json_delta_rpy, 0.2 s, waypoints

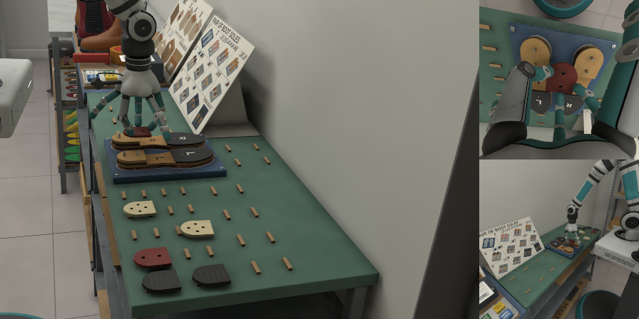R 420 94 99, 0 -1 -100, 62 79 -1, 47, tips 0 -28 147, 112 -36 129, 20 28 146, -18 27 147, -112 -37 129. Base. Camera 393 -1233 641, 19 89 -42, 98 -18 8

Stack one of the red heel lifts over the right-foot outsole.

{"arm": {"position": {"x": -17.3, "y": 34.0, "z": -2.0}, "rotation": {"roll": 0.4, "pitch": 0.2, "yaw": 0.1}, "grip": 0.20, "thumb": {"thumb_x": 0.0, "thumb_y": 15.1, "thumb_z": -7.1}, "index": {"index_x": 0.4, "index_y": -0.2, "index_z": -0.4}, "middle": {"middle_x": -9.9, "middle_y": -13.5, "middle_z": -6.3}, "ring": {"ring_x": 10.2, "ring_y": -12.4, "ring_z": -6.8}, "little": {"little_x": 0.0, "little_y": -0.1, "little_z": -0.1}}, "base": {"forward": 0.0, "left": -0.1, "turn_left": 0.0}}
